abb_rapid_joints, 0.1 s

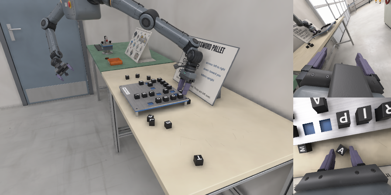R joints 56 51 -137 16 -52 55 91, 276 -735 861, -30 8 -95, 25 97 1, 46. L joints -47 35 -58 88 -19 32 -78, -191 -19 870, 8 -98 -20, -79 6 -60, 94. Torso joints 549. Base. Camera -478 -1437 1324, 52 73 -45, 81 -58 -2
T_ROB_R: MoveAbsJ [56.1,50.9,-136.9,15.9,-52.4,54.8,90.9], vmax, fine, tool0;
T_ROB_R: g_MoveTo 45.7;
T_ROB_L: MoveAbsJ [-47.0,35.0,-58.4,88.2,-18.6,31.5,-78.0], vmax, fine, tool0;
T_ROB_L: g_MoveTo 94.0;
Set_torso [548.8];
Set_base [0.0,0.0,0.0];

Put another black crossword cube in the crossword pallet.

T_ROB_R: MoveAbsJ [57.0,53.4,-129.9,18.5,-56.5,48.2,86.2], vmax, fine, tool0;
T_ROB_L: MoveAbsJ [-47.0,34.9,-58.4,88.2,-18.6,31.5,-78.0], vmax, fine, tool0;
Set_base [0.0,-0.1,0.0];
